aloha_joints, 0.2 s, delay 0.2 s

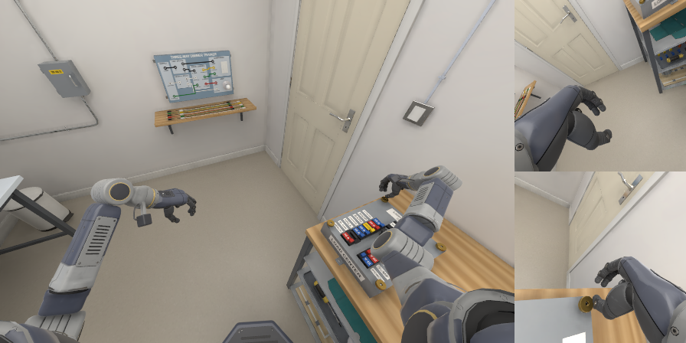R joints 40 56 14 42 12 -68 -43, 572 -594 86, 0 0 -100, 98 -18 1, 23, tips 14 34 122, 23 71 125, 6 72 125, -10 40 66, -21 39 59. L joints 65 44 -62 99 66 -86 -36, 471 240 138, 0 0 -100, -62 78 0, 35, tips 15 -22 125, 24 -72 125, 6 -72 125, -10 -41 66, -21 -39 59. Torso joints 655. Base. Head -3 43. Camera 118 -5 671, 73 -4 -68, -5 -100 0
[1.129, 0.772, -1.083, 1.722, 1.155, -1.501, -0.634, 0.36, 0.015, -0.022, 0.125, 0.024, -0.072, 0.125, 0.006, -0.072, 0.125, -0.010, -0.041, 0.066, -0.021, -0.039, 0.059, 0.699, 0.973, 0.252, 0.730, 0.218, -1.183, -0.747, 0.24, 0.014, 0.034, 0.122, 0.023, 0.071, 0.125, 0.006, 0.072, 0.125, -0.010, 0.040, 0.066, -0.021, 0.039, 0.059, 0.655, 0.000, 0.000, 0.000, -0.051, 0.749]

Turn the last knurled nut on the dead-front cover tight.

[1.127, 0.773, -1.083, 1.718, 1.155, -1.500, -0.635, 0.36, 0.015, -0.021, 0.125, 0.024, -0.072, 0.125, 0.006, -0.072, 0.126, -0.010, -0.041, 0.065, -0.021, -0.039, 0.059, 0.676, 0.902, 0.252, 0.855, 0.217, -1.236, -0.726, 0.42, 0.013, 0.015, 0.125, 0.023, 0.071, 0.125, 0.006, 0.072, 0.125, -0.010, 0.040, 0.066, -0.021, 0.039, 0.059, 0.655, 0.000, 0.000, -0.001, -0.051, 0.749]
